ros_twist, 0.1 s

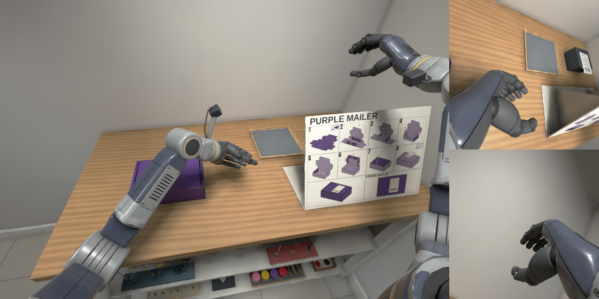R 624 -480 389, 79 26 -55, 57 0 82, 45, tips 15 17 124, 21 77 125, 4 76 125, -13 77 122, -27 79 110. L 532 -169 142, -26 -86 -43, -87 1 50, 49, tips 15 -15 124, 21 -79 125, 4 -79 125, -12 -79 122, -28 -81 109. Base. Head -10 42. Camera 117 -14 577, 73 -13 -67, -17 -98 0

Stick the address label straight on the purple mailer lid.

right_twist: {linear: {x: 0.003, y: -0.011, z: -0.006}, angular: {x: 0.04, y: 0.00, z: 0.00}}
right_gripper: {position: 0.045}
right_thumb: {thumb_x: 0.000, thumb_y: 0.000, thumb_z: 0.000}
right_index: {index_x: 0.000, index_y: 0.000, index_z: 0.000}
right_middle: {middle_x: 0.000, middle_y: 0.000, middle_z: 0.000}
right_ring: {ring_x: 0.000, ring_y: 0.000, ring_z: 0.000}
right_little: {little_x: 0.000, little_y: 0.000, little_z: 0.000}
left_twist: {linear: {x: 0.002, y: -0.009, z: -0.003}, angular: {x: 0.00, y: 0.00, z: 0.00}}
left_gripper: {position: 0.049}
left_thumb: {thumb_x: 0.000, thumb_y: 0.000, thumb_z: 0.000}
left_index: {index_x: 0.000, index_y: 0.000, index_z: 0.000}
left_middle: {middle_x: 0.000, middle_y: 0.000, middle_z: 0.000}
left_ring: {ring_x: 0.000, ring_y: 0.000, ring_z: 0.000}
left_little: {little_x: 0.000, little_y: 0.000, little_z: 0.000}
cmd_vel: {linear: {x: -0.088, y: -0.231}, angular: {z: -0.02}}
head: {pan: 0.00, tilt: 0.00}
